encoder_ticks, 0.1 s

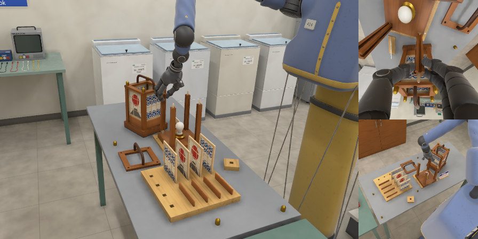R joints 110 33 -139 110 -73 -10 153, 716 -395 1058, 9 -44 -89, 99 16 2, 13, tips 0 -18 176, 15 17 177, -15 19 178. Torso joints 915. Base. Camera 1362 958 1620, -43 -80 -42, -89 46 4
3299,2427,465,3297,1222,1936,3790,13,0,-18,176,15,17,177,-15,19,178,915,0,0,2048

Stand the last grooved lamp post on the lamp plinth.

3293,2427,465,3293,1225,1932,3789,1,0,-9,173,15,13,176,-15,8,174,915,0,0,2048
